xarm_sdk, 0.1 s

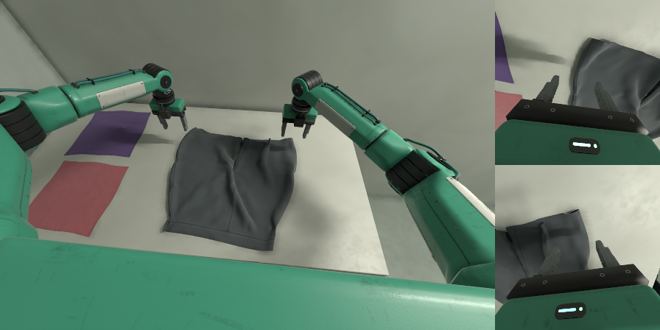R 697 -114 910, 0 0 -100, -1 -100 0, 71. L 692 354 908, -1 1 -100, -1 -100 -1, 72. Base. Head 6 54. Camera 129 9 1483, 57 6 -82, 10 -100 0
right.set_servo_cartesian([696.9, -114.4, 910.1, -179.7, 0.3, -0.8])
right.set_gripper_position(551)
left.set_servo_cartesian([692.1, 353.6, 907.9, -179.6, 0.7, -0.3])
left.set_gripper_position(555)
base.move(0.0, 0.0, 0.0)
head.move(5.7, 54.4)

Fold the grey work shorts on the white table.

right.set_servo_cartesian([696.6, -114.5, 910.4, -179.7, 0.2, -0.7])
left.set_servo_cartesian([691.9, 353.2, 908.4, -179.5, 0.6, -0.4])
base.move(32.8, -9.6, 0.1)
